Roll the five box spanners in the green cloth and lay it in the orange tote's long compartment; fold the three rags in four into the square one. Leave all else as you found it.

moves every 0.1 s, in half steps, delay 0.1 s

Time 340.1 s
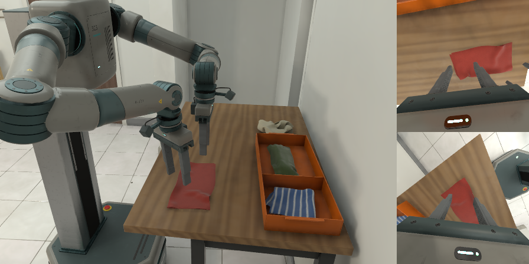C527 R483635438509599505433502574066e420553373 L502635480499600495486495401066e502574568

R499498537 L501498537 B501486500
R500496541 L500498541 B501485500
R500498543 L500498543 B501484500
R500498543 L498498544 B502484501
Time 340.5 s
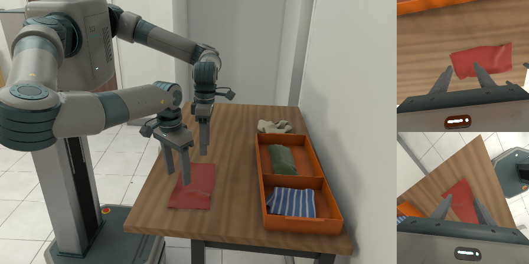C527 R483635438509599505433502574066e424554369 L502635480499600495487495401066e503575568

R500498545 L501498547 B502483500
R501498547 L501498547 B502483500
R499498549 L501498549 B501482500
R499498549 L499498548 B501482501
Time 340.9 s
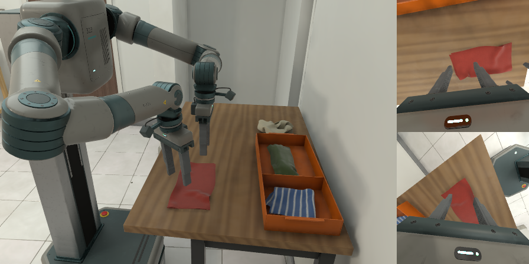C527 R483635438509599505433502574066e430556365 L503635480499600495487495401066e504575568

R499498549 L499498549 B501482500
R499498549e545508524 L499498549 B502482500
R499498549e545506526 L501498549 B502482500
R501498549 L501498549 B502482501
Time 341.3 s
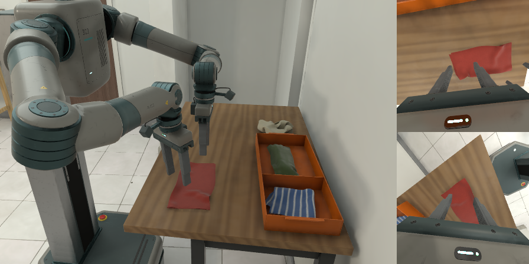C527 R483635438509599505433502574066e436558361 L502635480499600495487495401066e504576568

R501498549 L499498549 B502482500
R499496549 L499498549 B502482500
R499498548 L499498548 B501483500
R501498547 L499498548 B501483500
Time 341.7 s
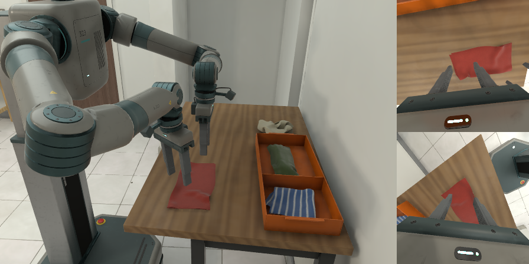C527 R483635438509599505433502574066e442559358 L503635480499600495487495401066e503576568

R501498547 L499498548 B501483500
R500498545 L500498545 B502484500
R500498543 L500500543 B502485501
R500498543 L500500541 B501485500
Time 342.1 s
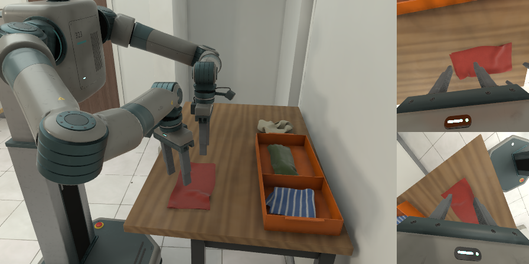C527 R483635438509599505433502574066e448561355 L502635480499600495487495401066e503576568

R500498541 L500500541 B501486500
R499498537 L499498537 B501487500
R498498533 L498498535 B501488501
R500498533 L500498533 B501488500
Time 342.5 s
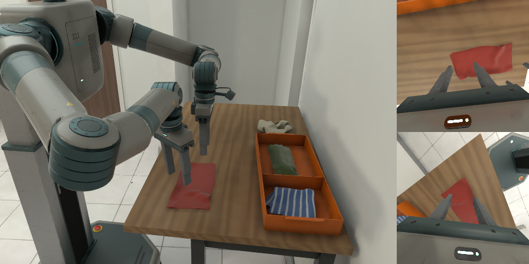C527 R483635438509599505433502574066e452563354 L502635480499600495487495401066e502576568

R499498531 L499498531 B501489500
R501498529 L500498527 B501491500
R500498525 L500498525 B501492500
R499498523 L499498523 B501493500
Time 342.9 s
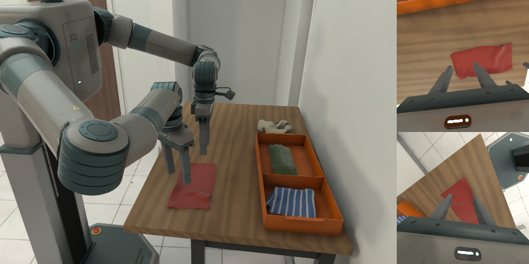C527 R483635439509599506433502574066e456564353 L502635480499600495487495401066e501576568

R498498519 L499498521 B500494500
R499498515 L497498515 B500495500
R499498513 L497498513 B500496500
L498498509 B501497500
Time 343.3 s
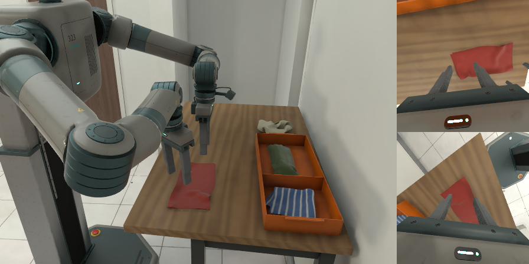C527 R483635439509599505433502574066e457565353 L502635481499600495487495401066e500576569

R499498506 L499500506
hold
R497498505
hold
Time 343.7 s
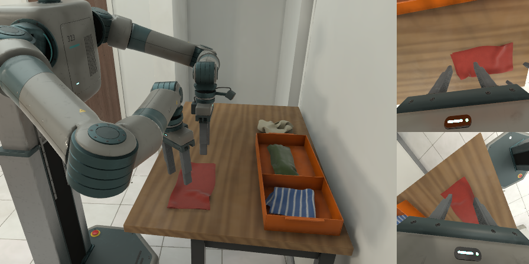C527 R483635439509599505433502574066e458565353 L503635481499600495487495401066e500576569

hold
hold
hold
R497500505500506500500 L501500496
R496500509500512500500 L504502489500500502500
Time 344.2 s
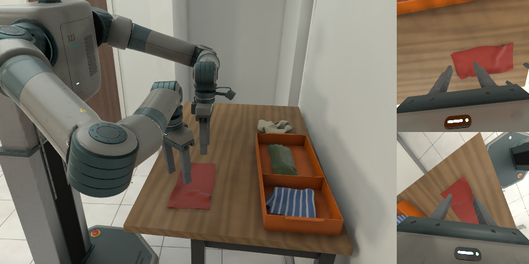C527 R483635440509599505433502574066e458565353 L503635481499600495487495401066e500576569

R495502514500520500500 L509504479501500504500
R494504518500526500500 L514506472503500505500
R493508522500532500500 L518508465504498507500
R493508524500538498500 L519508458504498507500
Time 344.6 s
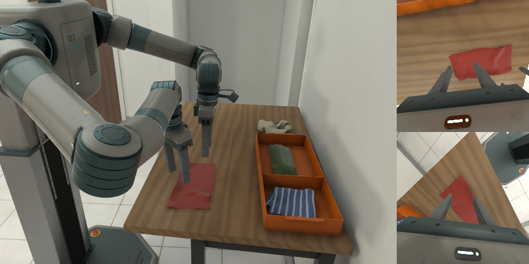C527 R483636442510599504443502582066e460567356 L505636477496600497487496401066e501576564

R492508529500540498500 L520510456504498507500
R492508529500542498500 L520510454504500507500
R490510529500542498500 L516514453504500507500
R492510529500542498500 L510518455504500507500
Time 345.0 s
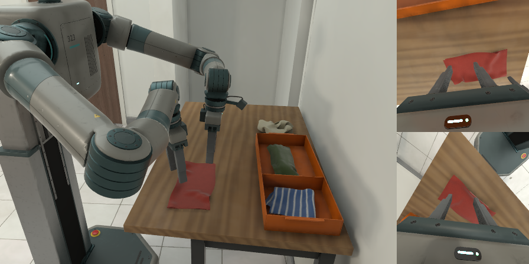C527 R482638446511599502462502593066e463572361 L508638470492600499488498401066e502576555

R495514532500542498500 L501524452503498505500
R498518535502542500500 L493528454
R503524538502540500500 L487530456500498502500
R505528540502538500500 L482532459500498502500
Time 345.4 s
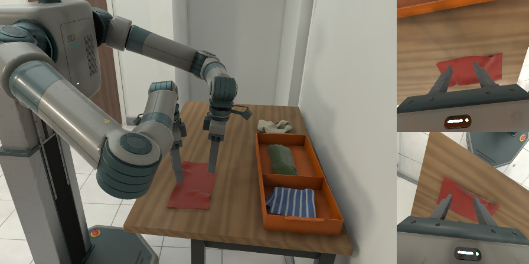C527 R482640451512599500484502599066e465577367 L508642463489599501489500401066e502578546

R508530541502538500500 L481536463
R510534541504538499500 L480540470
R510542535504532499500e504536534 L483544481
R510552526501524498500 L486544491
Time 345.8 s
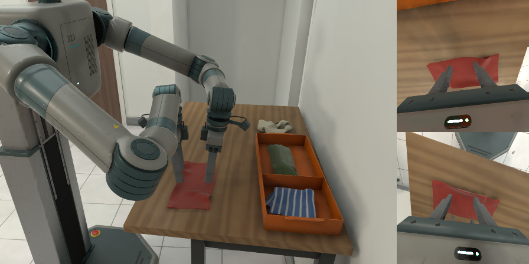C527 R483646457512599499504500600066e467584374 L505649457488599501489500401066e500581540

R510554516 L489538498
R508548508 L492528500500500500500
R505532503 L494518501
hold
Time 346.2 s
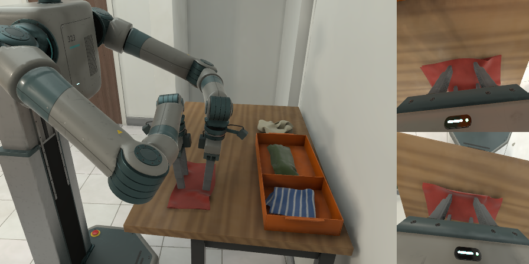C527 R485654459512599498510500599066e466588376 L504654457488599501489500401066e499584540

hold
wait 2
L498498500
R499502502 L498500500
R500504500 L496504501
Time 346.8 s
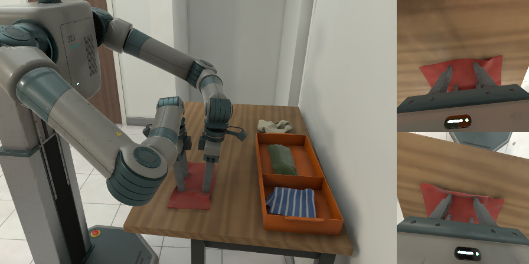C527 R485655459512599499510500599066e466588376 L504655457488599501489500401066e499585540

R500506500 L496508501
R500508500500500500494 L496508501500500500495
L499508502
R498506500
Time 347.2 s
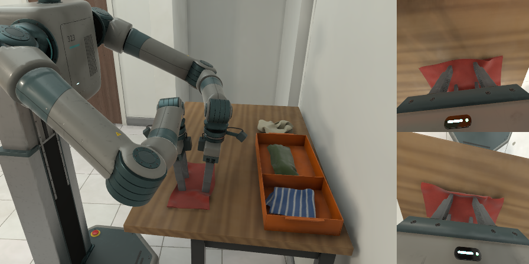C527 R485655459512599499510500599060e465589376 L504655457488599501489500401061e499585540

L499508502500500500497
L499506502
hold
R498504500500500500495 L499506502500500500497
